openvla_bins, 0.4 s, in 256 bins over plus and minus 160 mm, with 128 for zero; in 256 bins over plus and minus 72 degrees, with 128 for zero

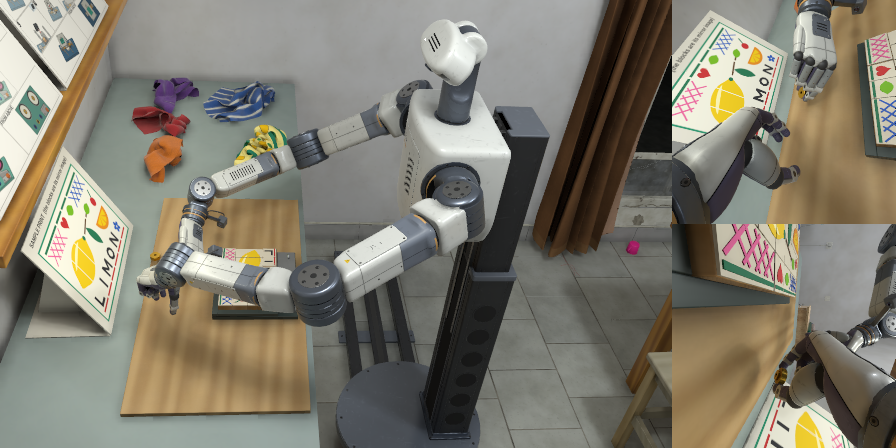R -412 124 1725, -66 75 0, 56 48 -68, 12, tips 11 27 124, 16 63 125, 7 44 65, -10 42 58, -22 41 52. L -394 179 1594, -8 79 61, 63 51 -58, 47, tips 15 -16 124, 24 -78 125, 6 -77 126, -10 -40 66, -22 -39 59. Base. Camera 2029, 7 -79 -61

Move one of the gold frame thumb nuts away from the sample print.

131 148 132 127 126 127 0 127 131 127 129 125 127 128 128 127 128 128 127 128 128 128 128 128 128 128 128 128 125 128 128 128 128 128 128 128 128 128 128 128 128 128 128 128 128 128 128
